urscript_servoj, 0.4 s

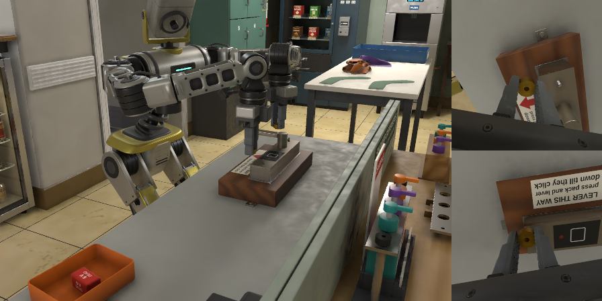R joints 89 35 -76 81 -93 104 -149, 514 -189 128, 0 0 -100, -27 96 0, 22. L joints 94 20 -82 89 -87 100 140, 452 46 128, 0 1 -100, 94 -33 0, 22. Torso joints 313. Base. Camera 1082 -1039 493, -57 75 -34, 79 61 0
servoj([1.5619, 0.6050, -1.3206, 1.4157, -1.6181, 1.8157, -2.6063]) # right
rq_move(204) # right
servoj([1.6369, 0.3453, -1.4281, 1.5561, -1.5119, 1.7427, 2.4496]) # left
rq_move(203) # left
set_torso([0.313])
set_base([0.000, 0.000, 0.0000])

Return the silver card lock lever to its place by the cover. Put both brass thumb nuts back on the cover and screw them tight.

servoj([1.5674, 0.5019, -1.3461, 1.2711, -1.6460, 1.7867, -2.8388]) # right
rq_move(225) # right
servoj([1.6475, 0.2829, -1.4391, 1.4151, -1.5262, 1.7353, 2.6557]) # left
rq_move(225) # left
